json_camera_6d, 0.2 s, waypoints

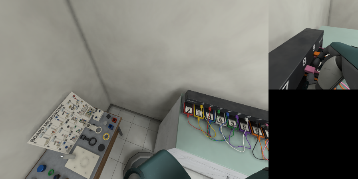R 911 253 691, 19 -6 98, 96 24 -17, 15, tips 17 26 106, 17 68 108, 6 44 73. Base. Head 60 55. Camera 784, 0 -57 -82
{"arm": {"position": [0.911, 0.253, 0.691], "rotation": [0.224, -0.968, -0.108, 0.956, 0.240, -0.170], "gripper": 0.015, "thumb": [0.017, 0.026, 0.106], "index": [0.017, 0.068, 0.108], "middle": [0.006, 0.044, 0.073]}, "base": [0.000, 0.000, 0.000], "head": [1.046, 0.959]}

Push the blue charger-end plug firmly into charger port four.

{"arm": {"position": [0.906, 0.254, 0.671], "rotation": [0.231, -0.967, -0.109, 0.953, 0.247, -0.174], "gripper": 0.015, "thumb": [0.017, 0.026, 0.106], "index": [0.017, 0.068, 0.108], "middle": [0.006, 0.044, 0.074]}, "base": [0.000, 0.000, 0.000], "head": [1.045, 0.959]}
